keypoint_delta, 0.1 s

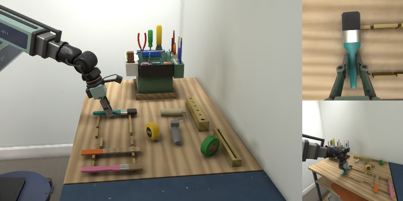R -171 539 1093, 34 94 4, 10 0 -99, 16. Base. Camera 560, 0 41 91, 100 0 0

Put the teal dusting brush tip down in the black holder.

R500498500502500485498500515
